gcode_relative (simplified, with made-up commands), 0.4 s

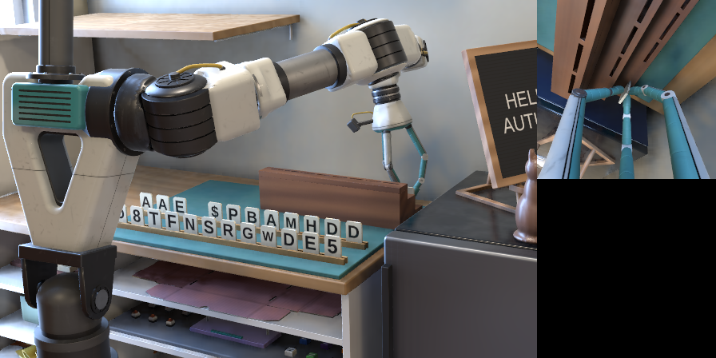R 733 -327 57, -6 -23 -97, 100 -9 -4, 7, tips 0 -12 199, 6 5 199, -7 5 199. Base. Camera -1032 -938 615, 85 46 -27, 46 -89 -5

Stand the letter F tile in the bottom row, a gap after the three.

G91 G1 X0.0 Y0.0 Z0.0 A0.0 B0.0 C0.0 S14.6
M100 (index) 4.2 1.5 0.0
M100 (middle) -3.0 1.5 0.0
